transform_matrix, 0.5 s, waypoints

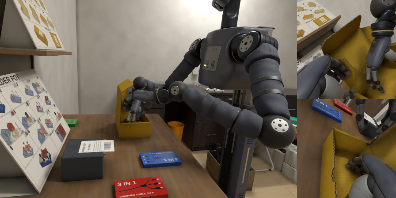R 478 -15 796, 1 1 -100, 48 88 1, 90, tips 15 -6 125, 21 97 126, 4 102 125, -12 99 121, -27 98 106. L 498 92 901, 40 -33 -86, -67 54 -51, 31, tips 15 -24 124, 21 -70 125, 4 -69 125, -12 -70 121, -28 -72 109. Base. Camera 621 859 1133, -23 -95 -22, -97 22 5
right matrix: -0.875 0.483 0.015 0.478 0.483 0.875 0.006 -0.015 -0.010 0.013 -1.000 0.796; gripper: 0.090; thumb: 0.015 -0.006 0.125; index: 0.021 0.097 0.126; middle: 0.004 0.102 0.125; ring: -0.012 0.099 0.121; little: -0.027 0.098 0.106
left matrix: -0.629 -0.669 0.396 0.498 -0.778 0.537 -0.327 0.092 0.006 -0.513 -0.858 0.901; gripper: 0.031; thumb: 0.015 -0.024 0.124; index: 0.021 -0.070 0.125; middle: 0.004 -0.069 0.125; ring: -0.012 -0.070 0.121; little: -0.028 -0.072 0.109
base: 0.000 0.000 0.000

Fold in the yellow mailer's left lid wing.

right matrix: -0.876 0.482 0.001 0.477 0.482 0.876 0.000 -0.017 -0.001 0.001 -1.000 0.783; gripper: 0.087; thumb: 0.015 -0.002 0.125; index: 0.021 0.098 0.126; middle: 0.004 0.102 0.126; ring: -0.012 0.100 0.121; little: -0.028 0.099 0.105
left matrix: -0.356 -0.824 0.441 0.507 -0.934 0.314 -0.167 0.069 -0.001 -0.472 -0.882 0.900; index: 0.022 -0.071 0.126; middle: 0.004 -0.070 0.125
